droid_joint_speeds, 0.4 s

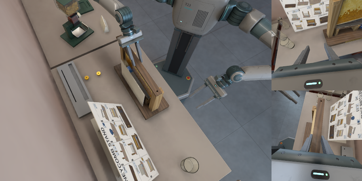R joints 111 61 -97 124 -82 61 11, 561 -201 361, 32 44 -84, 81 -59 0, 38. L joints 94 62 -104 129 -123 44 38, 599 194 238, 54 -44 -72, -67 -74 -4, 66. Torso joints 800. Base. Camera 1086 12 1178, -39 -16 -91, -40 91 1

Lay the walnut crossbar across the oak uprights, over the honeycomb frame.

[-0.01, -0.01, 0.01, 0.09, -0.06, -0.01, 0.12, 0.75, 0.00, 0.00, 0.00, 0.00, 0.00, 0.00, 0.00, 0.48, 0.000, 0.000, 0.000, 0.000]
